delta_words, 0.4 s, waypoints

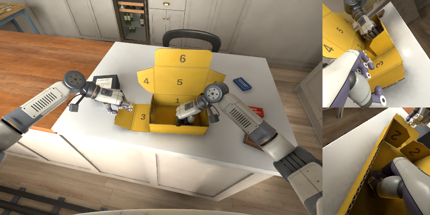R 104 600 366, 5 100 -5, -100 5 7, 0, tips 34 65 101, 21 42 63, 5 40 64, -10 38 59, -22 38 55. L -170 547 401, 23 97 0, -97 23 -1, 25, tips 16 -20 106, 16 -76 107, 6 -43 74, -10 -40 66, -21 -39 60. Base. Head 0 52. Camera 593, 0 79 62, 100 0 0

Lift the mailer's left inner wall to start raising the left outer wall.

R right 3 down 11 near 1 ccw 1 tipright 1t500491509i500500500m500500500r500499500l500499500 L left 10 down 42 away 2 tipleft 1 open 2t500502501i500500500m500501500r500500500l500500501 B500501500 E499500
